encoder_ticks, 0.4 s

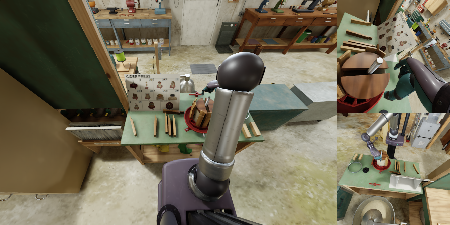R joints 10 34 -28 88 56 72 -113, 537 -136 231, 0 0 -100, 56 83 0, 51, tips 15 2 125, 15 91 126, 6 44 74, -10 40 66, -21 39 60. Torso joints 696. Base. Camera 16 151 772, 59 -2 -81, -3 -100 0
2158,2433,1730,3051,2683,2871,764,51,15,2,125,15,91,126,6,44,74,-10,40,66,-21,39,60,696,0,0,2048

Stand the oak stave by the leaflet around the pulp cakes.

2160,2442,1737,3065,2689,2856,750,50,15,2,125,15,91,126,6,44,74,-10,40,66,-21,39,60,696,0,0,2048
